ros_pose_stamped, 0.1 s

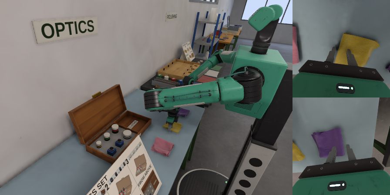R 434 -302 67, 1 4 -100, 0 -100 -4, 34. L 430 21 15, 0 -3 -100, 5 -100 3, 37. Base. Camera 155 1039 829, 38 -79 -48, -88 -46 6
right_pose: {position: {x: 0.4342, y: -0.3023, z: 0.0671}, orientation: {x: -1.000, y: -0.001, z: -0.005, w: 0.019}}
right_gripper: {position: 0.0336}
left_pose: {position: {x: 0.4298, y: 0.0214, z: 0.0153}, orientation: {x: 1.000, y: 0.023, z: -0.001, w: 0.017}}
left_gripper: {position: 0.0368}
base: {forward: 0.0000, left: 0.0000, turn_left: 0.000}

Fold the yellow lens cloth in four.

right_pose: {position: {x: 0.4341, y: -0.3024, z: 0.0670}, orientation: {x: -1.000, y: -0.001, z: -0.006, w: 0.019}}
left_pose: {position: {x: 0.4290, y: 0.0214, z: 0.0124}, orientation: {x: 1.000, y: 0.025, z: -0.002, w: 0.017}}
base: {forward: -0.0001, left: 0.0000, turn_left: 0.000}
